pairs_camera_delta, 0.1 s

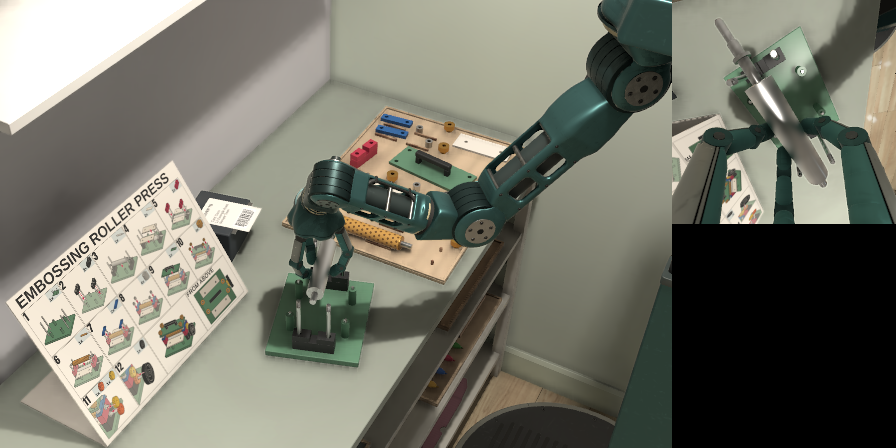R -36 76 1701, -2 78 62, 35 59 -73, 31, tips 0 -21 150, 27 16 153, -17 10 149. Base. Camera 1303, 1 -76 -65

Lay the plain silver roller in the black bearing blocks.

position x=-1 y=+29 z=+25 rotation rx=-0.7 ry=+0.0 rz=+0.1 grip=-15 thumb thumb_x=+0 thumb_y=+5 thumb_z=-2 index index_x=-18 index_y=-10 index_z=-8 middle middle_x=+9 middle_y=-5 middle_z=-4 | base forward=+0 left=+0 turn_left=+0.0
